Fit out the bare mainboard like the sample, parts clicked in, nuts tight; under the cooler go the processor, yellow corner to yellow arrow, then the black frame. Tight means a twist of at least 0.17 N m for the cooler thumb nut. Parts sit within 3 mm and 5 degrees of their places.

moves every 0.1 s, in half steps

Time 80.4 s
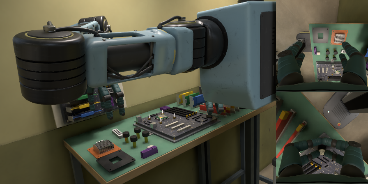C512 R569579463500600500481500402000t519493608i519507609m481513610r481488610e630507507 L473542404500600500444500583100t519558631i519442631m481442631r481558631e469502330

hold
R503506499t500501500
R503510499
R503512499t500502500i500498499
R503512499t500502499
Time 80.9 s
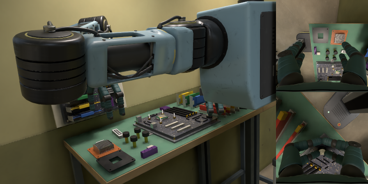C512 R569580463500600500481500402000t519494609i519507609m481513610r481487610e630508506 L473542404500600500444500583100t519558631i519442631m481442631r481558631e469502330

hold
hold
R501504498501500498500
hold
Rt500501499i500499499
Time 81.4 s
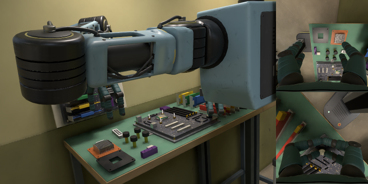C512 R569580463500600500482500402000t519494609i519507609m481513609r481487609e630508506 L473542404500600500444500583100t519558631i519442631m481442631r481558631e469502330

Rr500504498
Rt500499499i500500499m500497498r500503498
Rt500494500i500504500m500501499r500500499
R503504499t500490501i500509501m500504500r500496500
Rt500490500i500510500m500505500r500495500
Rt500493500i500508500m500506501r500494501
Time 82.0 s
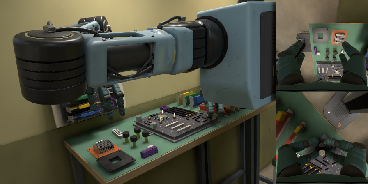C512 R569581463500600500481500402015t519484609i519515609m481516609r481484609e630508507 L473542405500600500444500583100t519558631i519442631m481442631r481558631e469502330

Ri500504500
Rm500501500r500499500
hold
R501496498
R501490498
R501486498
R503482499
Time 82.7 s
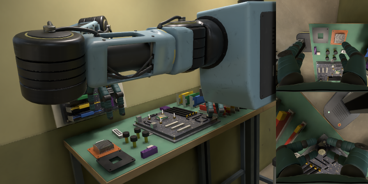C512 R569580463500600500482500402020t519482609i519518609m481518609r481482609e630508507 L473542404500600500444500583100t519558631i519442631m481442631r481558631e469502330

R503484499
hold
hold
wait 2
Rt500505500i500495500m500495500r500505500
R503502499
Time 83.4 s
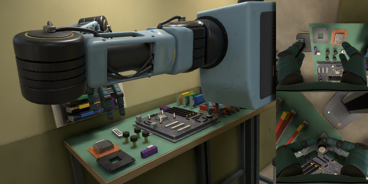C512 R569578463500600500482500402018t519483609i519517609m481517609r481483609e630507507 L473542404500600500444500583100t519558631i519442631m481442631r481558631e469502330

R503506499t500505500i500495500m500495500r500505500
R502508501t500505500i500495500m500495500r500505500
R500514500t500505500i500495500m500495500r500505500
R500520500t500505500i500495500m500495500r500505500
R501528498t500505500i500495500m500495500r500505500
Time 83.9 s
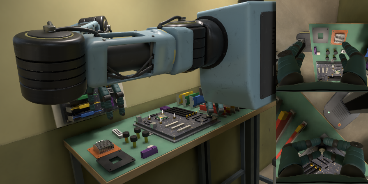C512 R569580463500600500482500402002t519491609i519509609m481510609r481490609e630508507 L473542404500600500444500583100t519558631i519442631m481442631r481558631e469502330

R503530499t500505500i500495500m500495500r500505500
R503532499m500496501r500504501
R503534502t500501499i500497498m500499501r500501501
R503532502t500501498m500499502r500501502
Ri500497497
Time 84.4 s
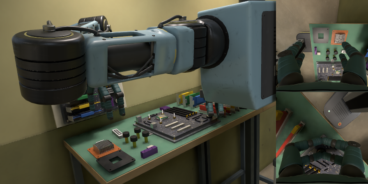C512 R569582463498600501482501402000t519494609i519506609m481506603r481494603e630509506 L473542404500600500444500583100t519558631i519442631m481442631r481558631e469502330

R503526502498500496500m500500505r500500505
Ri500498499
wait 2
R505526503t500501499m500501505r500499505
Ri500499499
R505528503m500501506r500499506
R505528503t500501500m500502506
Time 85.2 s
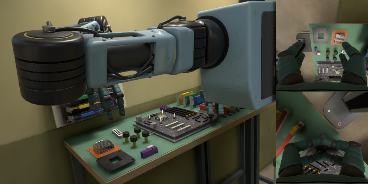C512 R569583463498600501482500402000t519494608i519506607m481506601r481494601e630510506 L473542404500600500444500583100t519558631i519442631m481442631r481558631e469502330

Rt500501500
Rt500500499
Rt500500499r500498507
Rm500502507
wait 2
R505520503t500499501i500501501m500504508r500496508 L494498498t500489500i500511500m500511500r500489500
R503512502t500492501i500508502m500510508r500490508 L486496493
R501496503t500485502i500516503m500518509r500482509 L466494479t500489500i500511500m500511500r500489500
R495478504499498497500t500484501i500517502m500520508r500480508 L449490465t500489500i500511500m500511500r500489500
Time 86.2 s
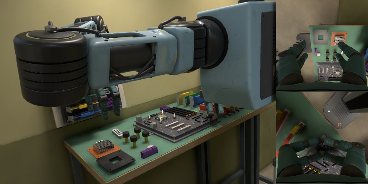C512 R569582463499600500482500402016t519483609i519515608m481511602r481489602e630510506 L470542402500600500444500583078t519547631i519453631m481453631r481547631e470503328

R478460507497492501500i500515502m500521509r500479509 L424488448t500489500i500511500m500511500r500489500
R458448508498486503500i500507500r500484506 L406488432t500489500i500511500m500511500r500489500
R429446512497478508500t500499500i500502500m500504502r500496502e459470506 L394492422t500489500i500511500m500511500r500489500
R405452514496472512500m500499500r500501500e442472503 L385498416t500488500i500512500m500512500r500488500
R381462520496466517500t500501500i500499500 L384506415t500489500i500512500m500512500r500488500
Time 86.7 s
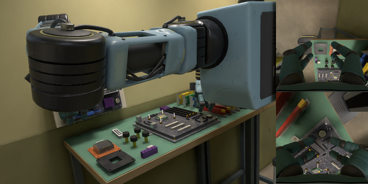C512 R557573466495600498494498400033t519476609i519524609m481525610r481475610e624505507 L450540389501600501444500583044t519529632i519469632m481469632r481531632e477503321

R368470523496460519500 L383514416t500494500i500505500m500505500r500495500
R359482524497458522500 L384524418t500496500i500506500m500506500r500494500e508500491
R356490525497458522500 L390528419t500495498i500507498m500507498r500493498e499502497
R359500524498458523500i500499500m500499500r500501500 L404530428t500489496i500516495m500516495r500484495e494502501
R366508524500460522500 L420528440t500500499i500502500m500502500r500498500e492500504
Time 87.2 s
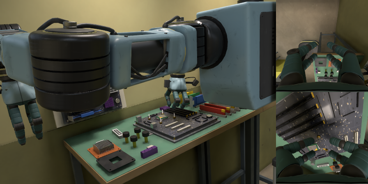C512 R529570470484598493522496403031t519477609i519523609m481524609r481476609e609505506 L428545374501600501444500583020t519518629i519482629m481482629r481518629e480503319

R388514522501466520500 L443522456t500503501e491498506
R410518518503474517500 L462514471i500494502m500494502r500506502e494500505
R440516512503482514500 L480508484
R465512508
R485508504
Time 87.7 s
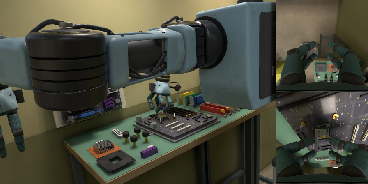C512 R513573473477597490537500407031t519477609i519523609m481524609r481476609e598508503 L421547369501600500444500583029t519523631i519477631m481477631r481523631e479503320

hold
hold
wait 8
R504502501
R504506501
R504512501
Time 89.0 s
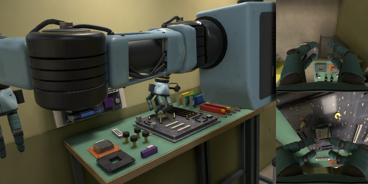C512 R513574474476597491537500407031t519477609i519523609m481524609r481476609e598509503 L421547369500600500444500583029t519523631i519477631m481477631r481523631e479503320

R504518501
R504520501
R503520499
R503516499
R503512499
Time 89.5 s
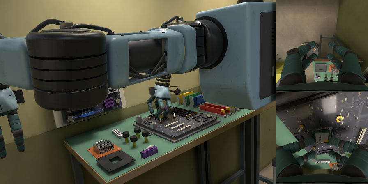C512 R513577474476597490537500407031t519477609i519523609m481524609r481476609e598511503 L421547369500600500444500583029t519523631i519477631m481477631r481523631e479503320

hold
hold
hold
hold
Rt500505500i500495500m500495500r500505500
hold
